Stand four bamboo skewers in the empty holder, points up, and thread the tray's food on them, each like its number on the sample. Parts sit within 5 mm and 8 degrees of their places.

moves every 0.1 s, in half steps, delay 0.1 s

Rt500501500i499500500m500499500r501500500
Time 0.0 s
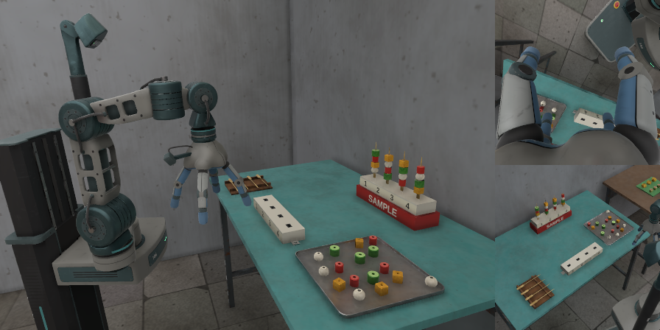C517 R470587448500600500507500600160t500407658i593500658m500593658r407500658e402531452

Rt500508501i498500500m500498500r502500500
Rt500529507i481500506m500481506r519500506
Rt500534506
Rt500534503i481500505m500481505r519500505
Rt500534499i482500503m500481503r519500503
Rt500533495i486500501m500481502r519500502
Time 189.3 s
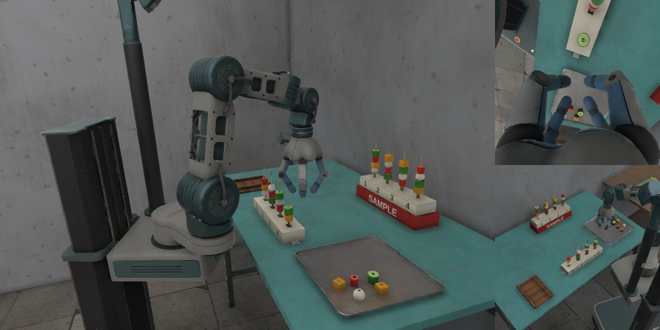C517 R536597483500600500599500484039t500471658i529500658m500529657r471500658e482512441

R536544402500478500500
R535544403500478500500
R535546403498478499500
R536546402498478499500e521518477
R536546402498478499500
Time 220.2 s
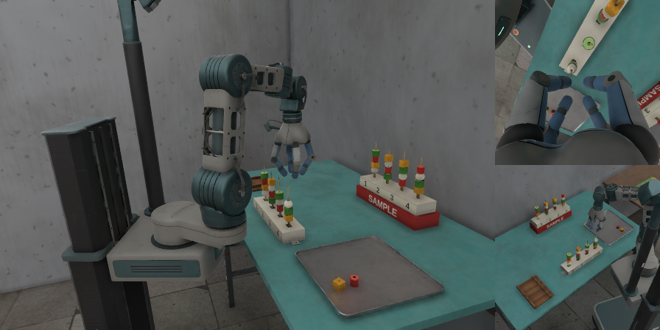C517 R531590504500600501600500505036t500472657i527500657m500527657r473500657e486511451

R540518402498522499500
R540526402500522500500
R539534405500522500500
R537540409498522499500
R536546411498522499500
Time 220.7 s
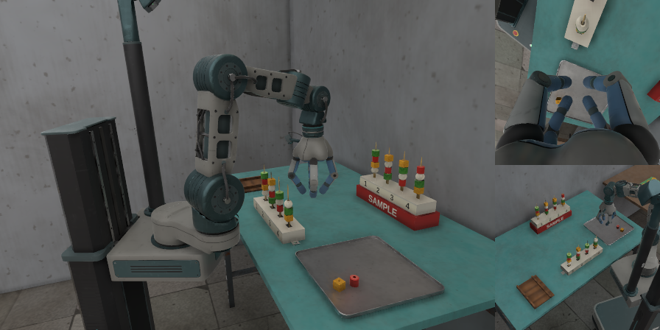C517 R542596478500600501599500485036t500472657i527500657m500527657r473500657e484511442

R535552412498520499500
R534556414500520500500e523514480
R533560416500522500500
R532560418498522499500
R533562420498522499500
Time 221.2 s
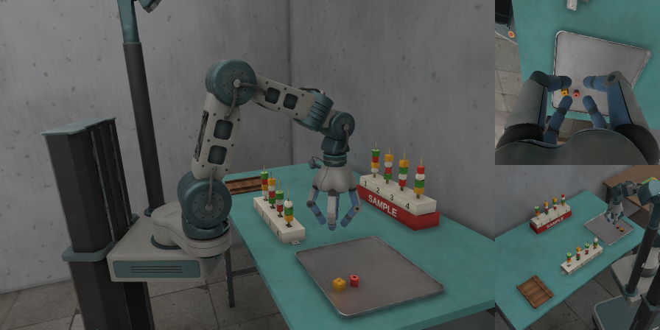C517 R551610457499600501594501467036t500472657i527500657m500527657r473500657e489514437

R532562422499520497500
R527564429499516497500
R522566444501512498500
R514558467
R508544484
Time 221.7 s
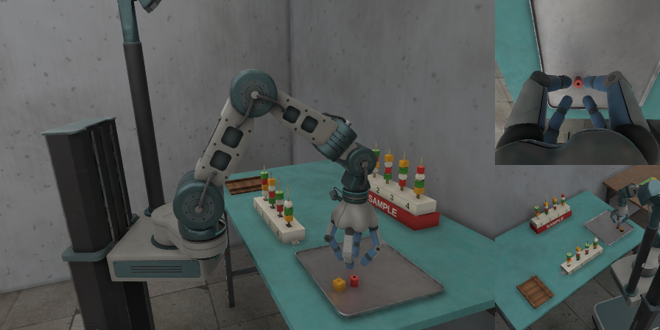C517 R559628437499600501588501452036t500472657i527500657m500527657r473500657e501520432

R502524496498500499500
hold
R499500502
hold
R500502500
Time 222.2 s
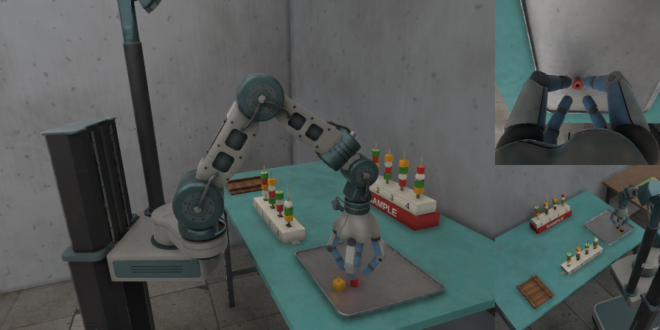C517 R559633436500600500588500452036t500472657i527500657m500527657r473500657e504522432

R500514500
R500528500
R502532501
R502528501
R500516500
